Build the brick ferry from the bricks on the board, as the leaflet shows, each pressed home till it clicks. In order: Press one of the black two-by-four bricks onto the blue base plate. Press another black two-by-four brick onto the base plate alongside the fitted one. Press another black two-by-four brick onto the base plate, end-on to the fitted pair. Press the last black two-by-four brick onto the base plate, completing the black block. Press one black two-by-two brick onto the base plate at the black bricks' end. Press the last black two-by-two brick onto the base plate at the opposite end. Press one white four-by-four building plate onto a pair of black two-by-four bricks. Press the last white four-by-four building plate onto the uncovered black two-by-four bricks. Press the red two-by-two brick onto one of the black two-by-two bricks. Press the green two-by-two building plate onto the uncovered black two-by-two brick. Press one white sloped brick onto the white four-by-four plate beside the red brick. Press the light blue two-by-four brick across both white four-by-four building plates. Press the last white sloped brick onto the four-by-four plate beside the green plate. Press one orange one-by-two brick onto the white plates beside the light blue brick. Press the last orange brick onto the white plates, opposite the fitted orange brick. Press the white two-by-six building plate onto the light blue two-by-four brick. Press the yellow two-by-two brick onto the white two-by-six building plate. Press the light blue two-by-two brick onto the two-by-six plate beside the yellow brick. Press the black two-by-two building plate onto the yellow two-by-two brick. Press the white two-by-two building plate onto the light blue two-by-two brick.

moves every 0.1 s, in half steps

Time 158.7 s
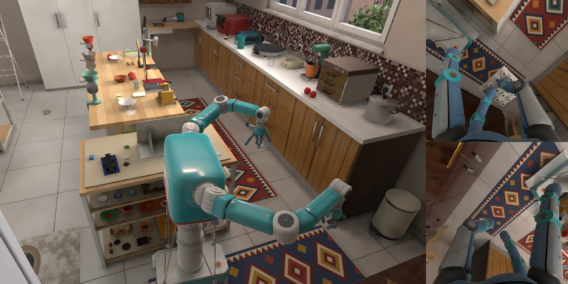C534 R641752461500600500469500595019t500484623i592500612m500516623r404500609e578715421 L586753620500600500477500597007t500510623i581500620m500489623r420500620e523707657

B571497501
B570497503
B568497501
B565497497
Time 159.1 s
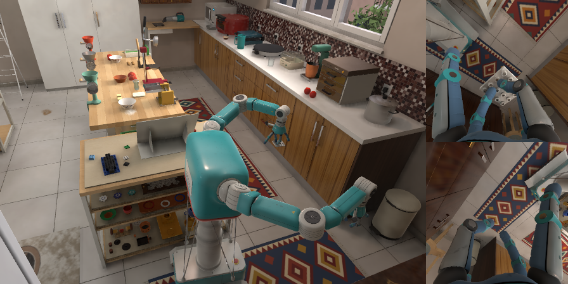C534 R667751464501600501471500596019t500484623i592500612m500516623r404500609e605715426 L616752625500600500479500598007t500510623i581500620m500489623r420500620e556707663

B561497494
B558498494
B553497498
B547497504
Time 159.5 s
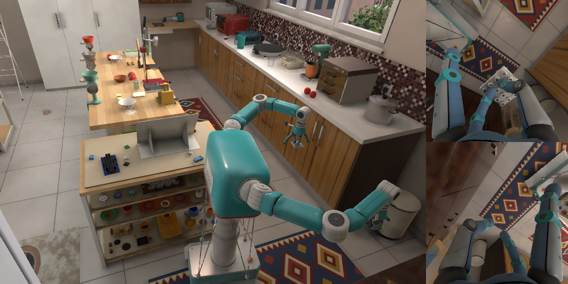C534 R689752462500600501476499597019t500484623i592500612m500516623r404500609e625715427 L645753625499600500484500599007t500510623i581500620m500489623r420500620e585707667

B541497507
B535497508
B528497508
B521497510
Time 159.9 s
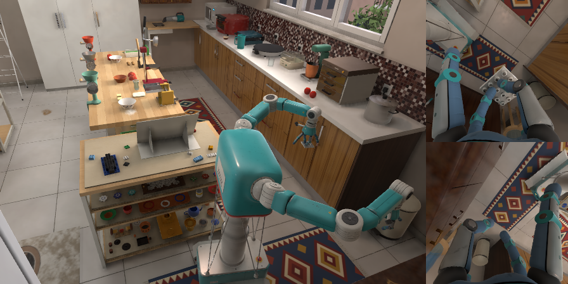C534 R702752463500600500477500597019t500484623i592500612m500516623r404500609e638715429 L660753626499600500485500599007t500510623i581500620m500489623r420500620e602707670

B513497511
hold
hold
hold
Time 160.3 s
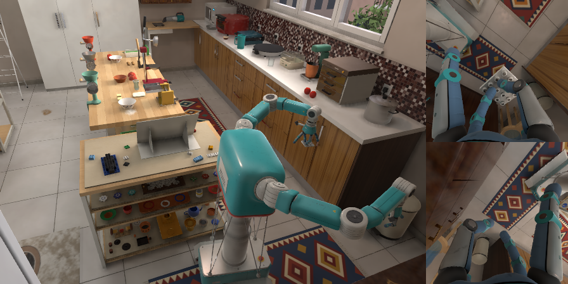C534 R705752466500600500475500597019t500484623i592500612m500516623r404500609e644715431 L660753628500600500483500599007t500510623i581500620m500489623r420500620e603707671

hold
hold
hold
hold
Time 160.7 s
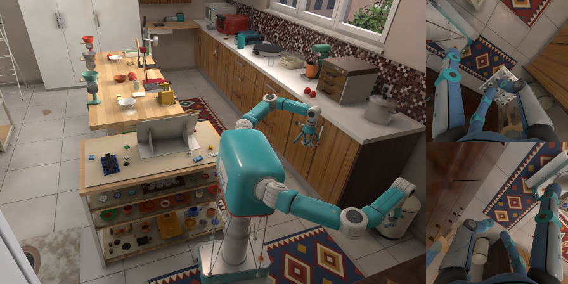C534 R705752466500600500475500597019t500484623i592500612m500516623r404500609e643715431 L660753628500600500483500599007t500510623i581500620m500489623r420500620e603707671

hold
hold
hold
B499500502
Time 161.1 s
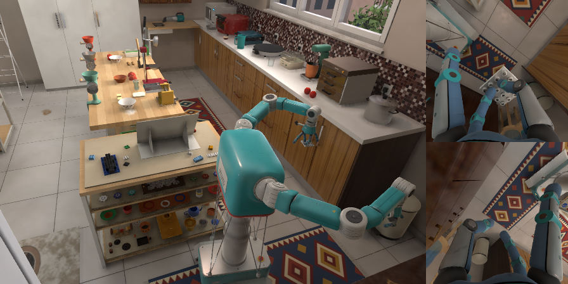C534 R705752466500600500475500597019t500484623i592500612m500516623r404500609e643715431 L660753628500600500483500599007t500510623i581500620m500489623r420500620e603707671

B496500508
B492500518
B487500527
R496498500 B483501534
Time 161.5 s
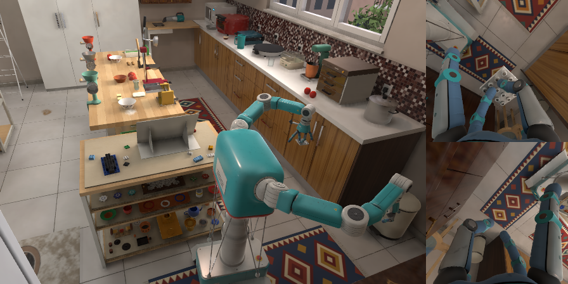C534 R705752474500600500469499595019t500484623i592500612m500516623r404500609e646715434 L650753633499600500477500597007t500510623i581500620m500489623r420500620e593707672

L496500500 B479502541
R500502500 B475504552
B472504564
R500502500 L497500499 B469505577
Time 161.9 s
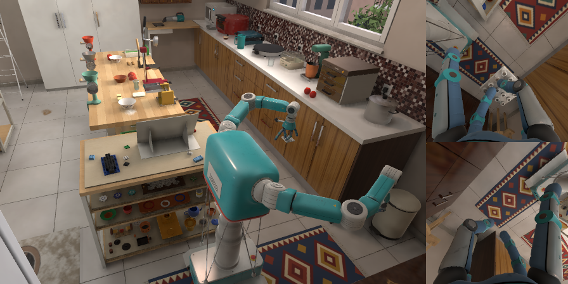C534 R702752489500600501457499590019t500484623i592500612m500516623r404500609e648715442 L627753640499600500465500594007t500510623i581500620m500489623r420500620e567707672

B467506586
R498502501 L497502499 B465507597
R499502503 L498502501 B463508604
R499502503500498500500 L497502502500498500500 B462509608
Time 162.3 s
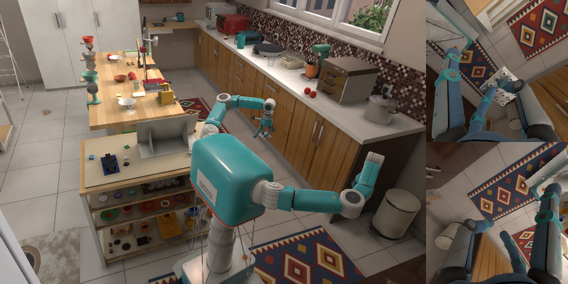C534 R695752516500600500439499579019t500484623i592500612m500516623r404500609e652715457 L590753647499600500446500584007t500510623i581500620m500489623r420500620e527707666

B462512607
R500502500 B463514607
B464516606
B466518604
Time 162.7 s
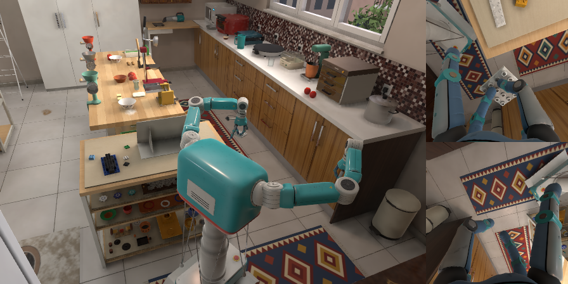C534 R682752543500600500422499563019t500484623i592500612m500516623r404500609e654715476 L550753646500600500427500569007t500510623i581500620m500489623r420500620e483707650

B468520600
B471521596
B473523591
B476525584
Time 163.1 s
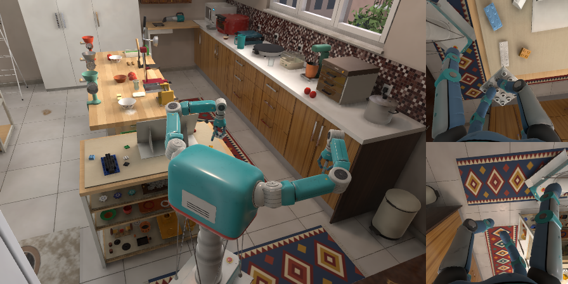C534 R668752563500600500411499546019t500484623i592500612m500516623r404500609e652715493 L517753639500600500415500553007t500510623i581500620m500489623r420500620e450707629

B480527576
R502504499 L503502501 B483529569
R502504499 B487530561
B491531550
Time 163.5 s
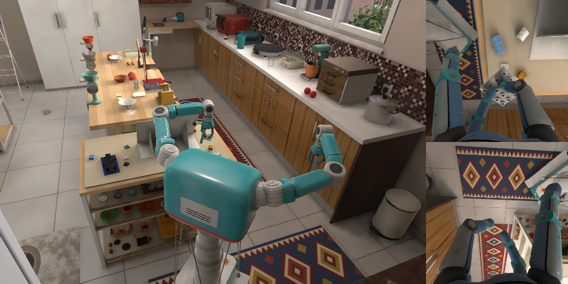C534 R658752575500600500407500536019t500484623i592500612m500516623r404500609e650715503 L500753634500600500410500544007t500510623i581500620m500489623r420500620e433707614

L500502500 B495532540
R501502497500502500500 L502502499500502500500
L501502502
hold
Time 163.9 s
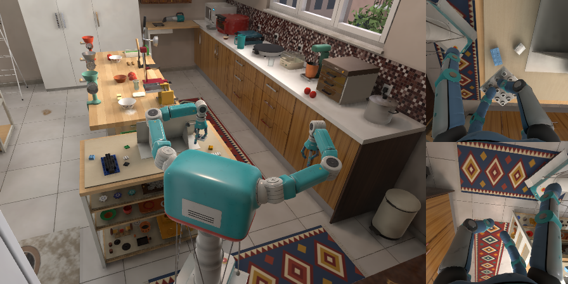C534 R653753585500600500405500530019t500484623i592500612m500516623r404500609e650715514 L491753633500600500407500538007t500510623i581500620m500489623r420500620e425707606

R503500494 L502500496
hold
R498500497
hold
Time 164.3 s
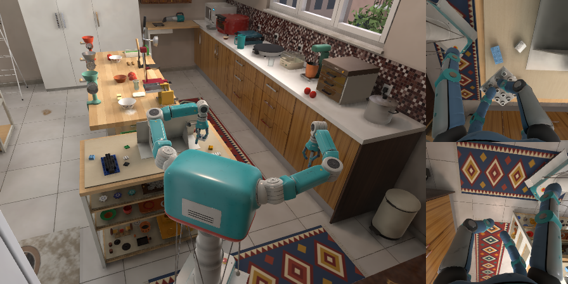C534 R654752583499600500405499531019t500484623i592500612m500516623r404500609e650715512 L493753633499600500408500539007t500510623i581500620m500489623r420500620e426707607

hold
hold
hold
L491502496500498500500 B500500500
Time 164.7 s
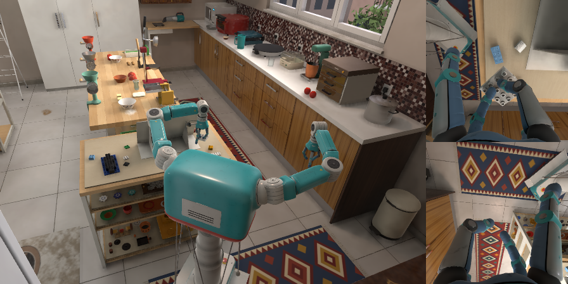C534 R654752582499600500405499531019t500484623i592500612m500516623r404500609e650715512 L493753633499600500408500539007t500510623i581500620m500489623r420500620e426707608

L478500490500494500500
L458500483500490500500
L444500475500488500500
L428502472500488500500
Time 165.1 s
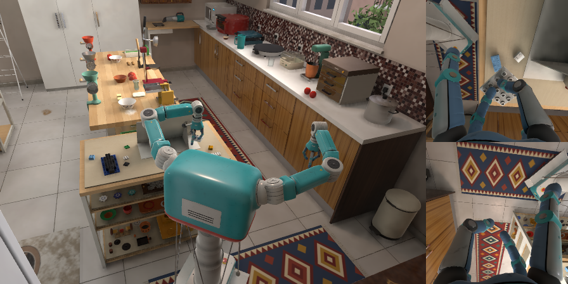C534 R654752582499600500405499532019t500484623i592500612m500516623r404500609e650715511 L483753629499600500405499532007t500510623i581500620m500489623r420500620e418707604

R498502501 L419502473500488500500
L414502471500486500500
L414502471500486500500
L415500473500488500500
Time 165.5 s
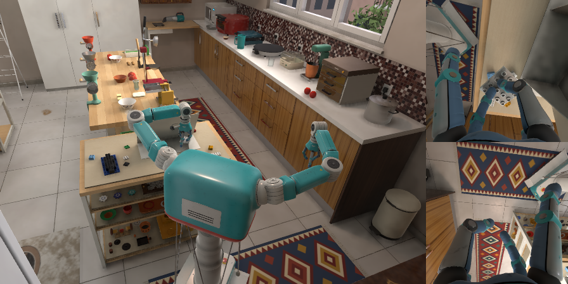C534 R654752582499600500405499532019t500484623i592500612m500516623r404500609e650715512 L465753623500600500403500523007t500510623i581500620m500489623r420500620e402705594

L416500475500488500500
L415502478500486500500
L415502478498486501500
L414500479498488501500
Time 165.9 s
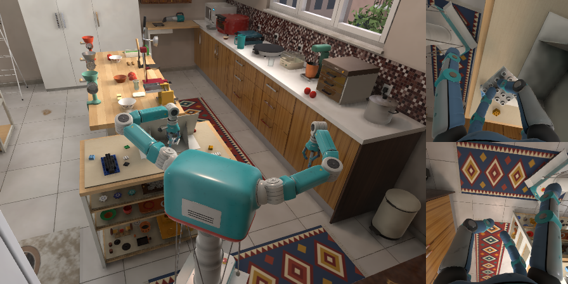C534 R654752583499600500405499531019t500484623i592500612m500516623r404500609e650715512 L447753619499600499401500513007t500510623i581500620m500489623r420500620e389702579

L415502480500488500500
R501500497 L416502482500488500500
R500500496 L415502485500488500500
L414500487500488500500
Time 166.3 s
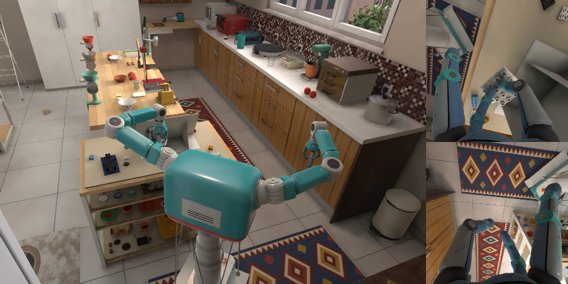C534 R654752582499600500405499531019t500484623i592500612m500516623r404500609e650715512 L428753616500600500400500504007t500510623i581500620m500489623r420500620e382698563

L414500487500488500500
L413502486500486500500e486490441
L414502487501486502500e490494448
L413502490501488502500e494494455
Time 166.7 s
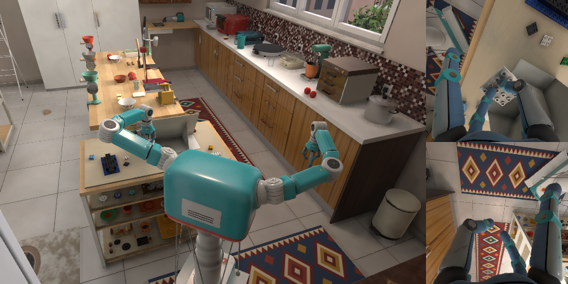C534 R654752582499600500405499531019t500484623i592500612m500516623r404500609e650715512 L409753614500600500400500494007t500510623i581500620m500489623r420500620e379695550

L413502493498488501500e497494463
L413502493500486500500e498494469
L413504493500486500500e498494473
L414512495500488500500e499496482
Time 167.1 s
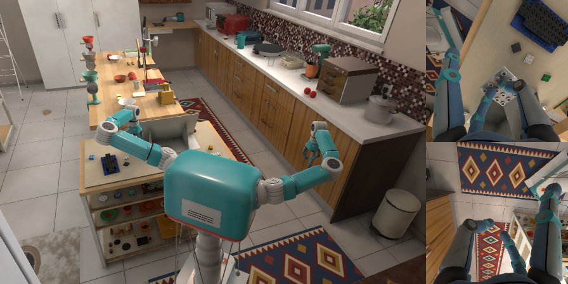C534 R654752582499600500405499531019t500484623i592500612m500516623r404500609e650715512 L391753613500600499401500484007t500510623i581500620m500489623r420500620e378694543

L414524499501488502500e499500491
L412546500501488502500
L412564500500488500500
L413572502498488501500
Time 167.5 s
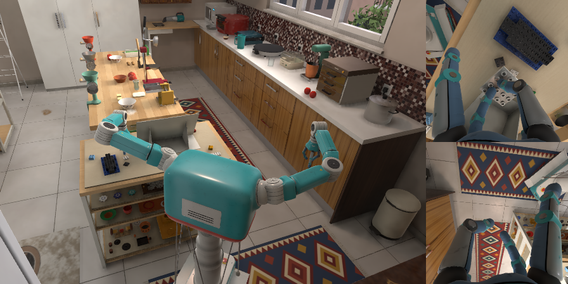C534 R654752582499600500405499531019t500484623i592500612m500516623r404500609e650715512 L372764613500600499403500475007t500510623i581500620m500489623r420500620e378694543

L414574504501486502500
L414572504501486502500
L415570505500488500500
L421560507500488500500
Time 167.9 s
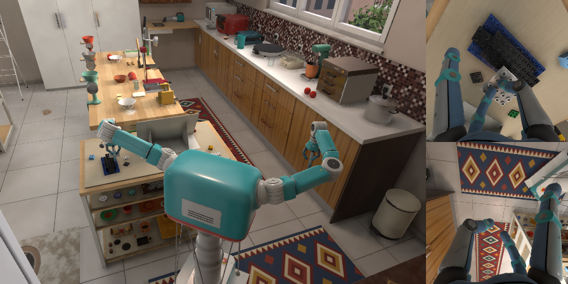C534 R654752582500600500405499531019t500484623i592500612m500516623r404500609e650715512 L353779615500600499406500465007t500510623i581500620m500489623r420500620e378698552

L432548507501488502500
L454532504501490502500
L471520503
L487510501
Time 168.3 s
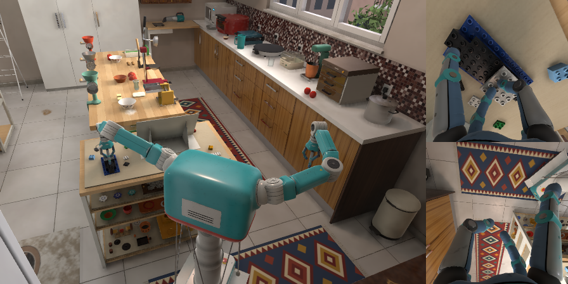C534 R654752582500600500405499531019t500484623i592500612m500516623r404500609e650715512 L344785616500600499408499460007t500510623i581500620m500489623r420500620e379702561

hold
hold
L500500500500498500500
hold
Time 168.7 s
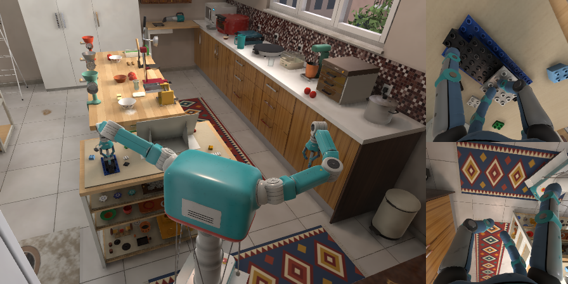C534 R654752582500600500405499531019t500484623i592500612m500516623r404500609e650715512 L344785616500600499409499459007t500510623i581500620m500489623r420500620e379703561

L501502497
L500502496503498501500
L500506496504498500500
L501512497
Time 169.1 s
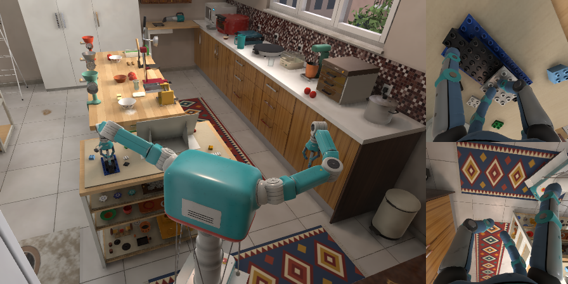C534 R654752582500600500405499531019t500484623i592500612m500516623r404500609e650715512 L344786616500600501409500458007t500510623i581500620m500489623r420500620e379702560

L500514500
L500510500
hold
hold
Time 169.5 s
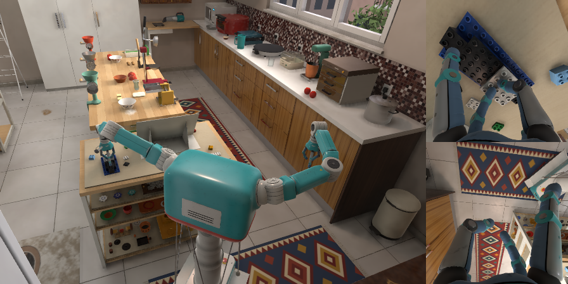C534 R654752582500600500405499531019t500484623i592500612m500516623r404500609e650715512 L344787616500600501409500458007t500510623i581500620m500489623r420500620e379703561

L499502498
hold
hold
hold
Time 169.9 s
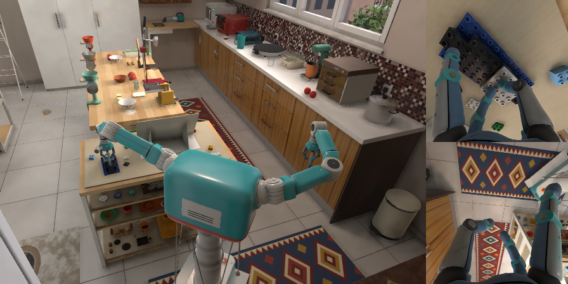C534 R654752582500600500405499531019t500484623i592500612m500516623r404500609e650715512 L344787616500600501409500458007t500510623i581500620m500489623r420500620e379703561

hold
L496504498
hold
hold
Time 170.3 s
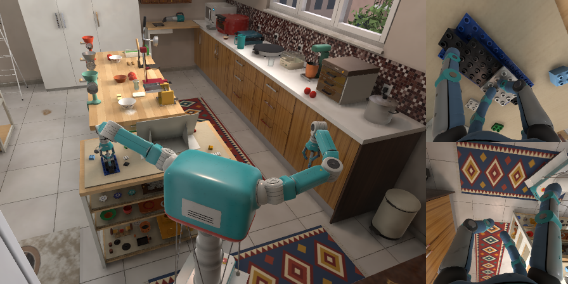C534 R654752582500600500405499531019t500484623i592500612m500516623r404500609e650715512 L343788616500600501409500458007t500510623i581500620m500489623r420500620e379703561

hold
L502500499
L504500500498500501500
hold
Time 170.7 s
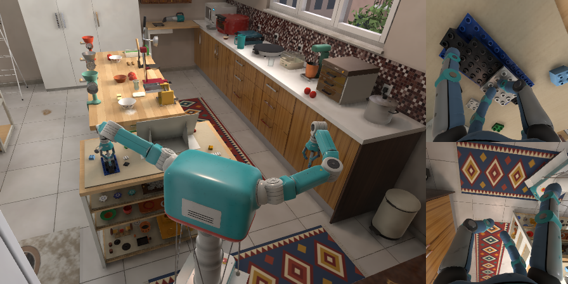C534 R654752582500600500405499531019t500484623i592500612m500516623r404500609e650715512 L344787616499600500409499458007t500510623i581500620m500489623r420500620e379703561

hold
hold
hold
hold
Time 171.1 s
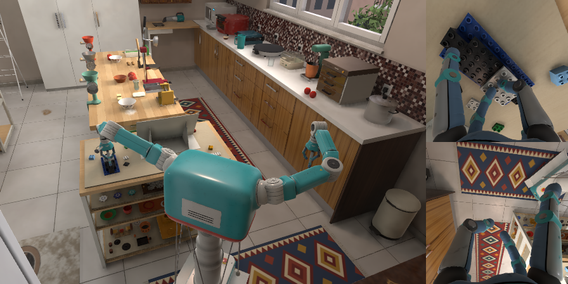C534 R654752582500600500405499531019t500484623i592500612m500516623r404500609e650715512 L344787616499600500409499458007t500510623i581500620m500489623r420500620e379703561

L499506498
L499508498
L499514498
L500522500
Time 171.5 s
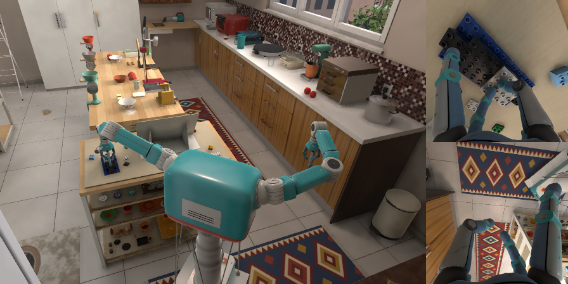C534 R654752582499600500405499531019t500484623i592500612m500516623r404500609e650715512 L344788616499600501409500458007t500510623i581500620m500489623r420500620e379703561

L500530500
L498536501
L498538501499500498500
L501540502
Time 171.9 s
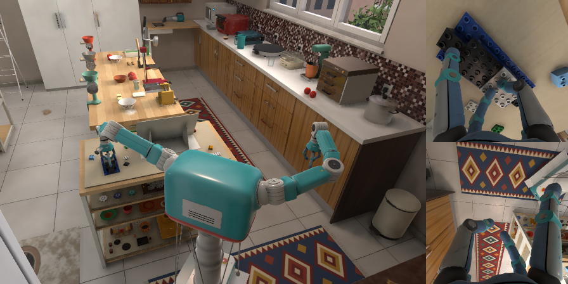C534 R654753582499600500405499531019t500484623i592500612m500516623r404500609e650715512 L344789615499600502409500458008t500509622i581500620m500488622r420500620e379703562

L501540502
hold
hold
L501530502t500496498i502500499m500509497r499500500
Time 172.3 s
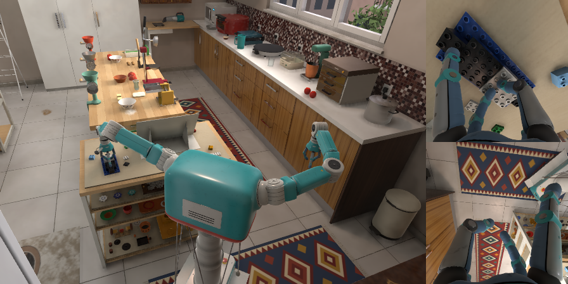C534 R654753582499600500405499531019t500484623i592500612m500516623r404500609e650715512 L344789615499600502409500458008t500509622i581500620m500488622r420500620e379703562

L501520502t500501500i508500495m500504499r493500496
L501510502t500505501i512500491m500498501r488500492
L500502500t500507501m500496501r486500490
L500490500t500507502i508500493m500495502
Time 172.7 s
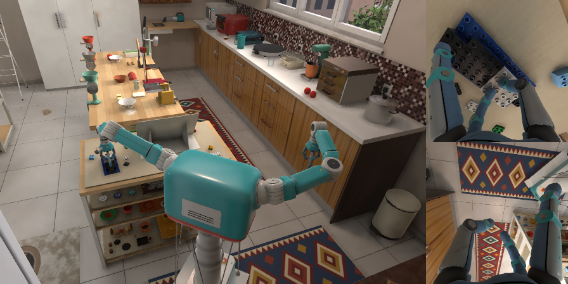C534 R654752582500600500405499531019t500484623i592500612m500516623r404500609e650715512 L344789616500600500409500458013t500513622i591500612m500487622r407500612e379703561

L498482501t500507502i506500495m500495502
L493486511t500502501i504500497m500498501
L486494524t500495500m500504500
L484502532499498498500t500493499m500506499
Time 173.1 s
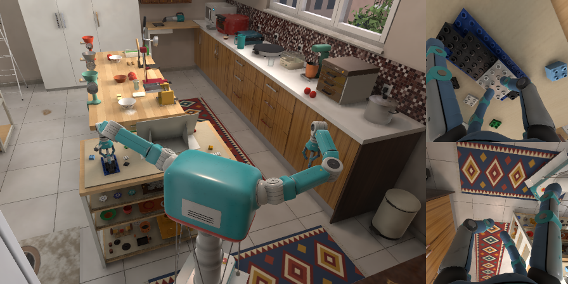C534 R654752582500600500405499531019t500484623i592500612m500516623r404500609e650715512 L342786619500600500409500458016t500514624i596500608m500485624r404500609e380704563

L482504533501498497500t500493499m500506499
L489504520t500494500m500506500
Lt500495500m500505500
R501502497 Lt500495500m500505500
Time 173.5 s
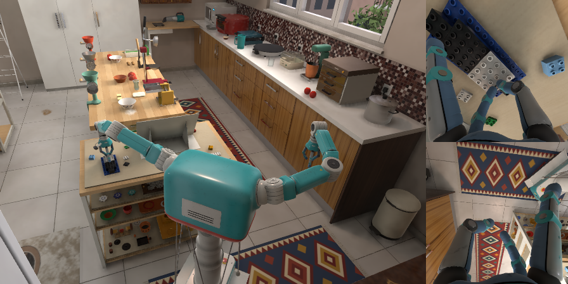C534 R654752582500600500405499531019t500484623i592500612m500516623r404500609e650715512 L340786623501600501410501457002t500507623i596500609m500492623r404500609e382708569

Lt500495500m500506500
Lt500498499m500504498
L500508500t500492495i497500502m500512493r501500501
L500514500500502500500t500492495i495500504m500512493r506500505
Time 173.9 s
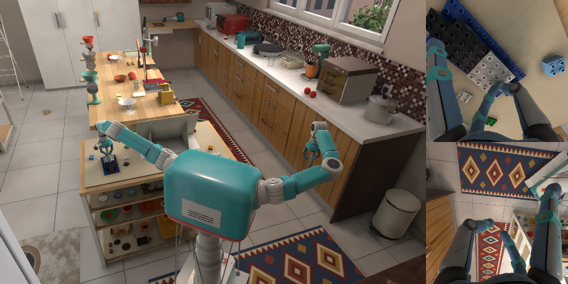C534 R654752582500600500405499531019t500484623i592500612m500516623r404500609e650715512 L340787623501600501409501457000t500504623i594500610m500495623r405500609e381708569

L500518500t500495498i495500504m500506497
L500518500i495500504
L500526500t500492496i496500503m500512494
L498534501t500487492i495500504m500519488r503500502
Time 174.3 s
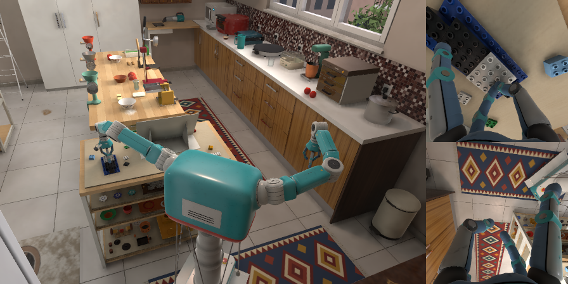C534 R654752582499600500405499531019t500484623i592500612m500516623r404500609e650715512 L341788623501600501409501458000t500504623i589500614m500496622r410500614e382709570

L498540501t500486491i494500504m500519487r504500503
L500540500i494500504r506500504
L500538500i494500503r506500504
L500538500i494500503
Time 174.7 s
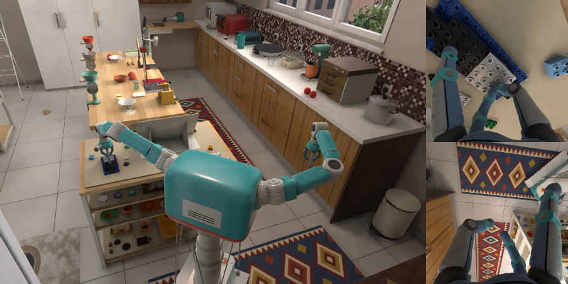C534 R655753582499600500405499531019t500484623i592500612m500516623r404500609e650715512 L340789623500600502409501458000t500503622i582500618m500496621r416500618e382710571

Li494500503m500519489r504500502
Li495500503
L500536500i496500502r503500501
L500526500r503500502
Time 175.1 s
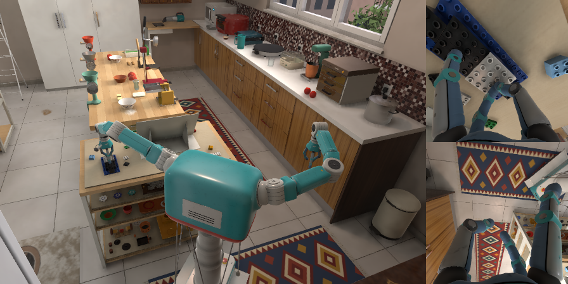C534 R655753582499600500405499531019t500484623i592500612m500516623r404500609e650715512 L340789623500600502409501458000t500503622i577500621m500496621r420500620e382710571

L500516500i498500501r504500502
L499506498
L499496498r501500500
L499490498r501500500
